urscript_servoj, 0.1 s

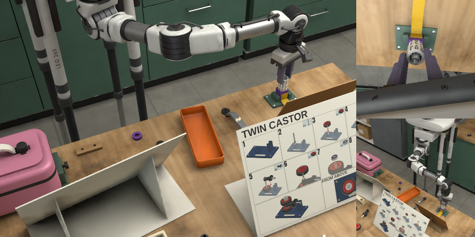R joints -11 101 -94 71 103 -90 71, 665 453 97, -1 0 -100, 19 -98 0, 29. Torso joints 587. Base. Camera 1541 -426 1055, -64 34 -69, 50 86 -3
servoj([-0.1924, 1.7691, -1.6482, 1.2403, 1.7917, -1.5628, 1.2365])
rq_move(187)
set_torso([0.587])
set_base([0.000, 0.000, 0.0000])

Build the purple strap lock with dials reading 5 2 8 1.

servoj([-0.1908, 1.7663, -1.6492, 1.2396, 1.7895, -1.5607, 1.2339])
rq_move(152)
set_base([0.000, 0.000, -0.0001])
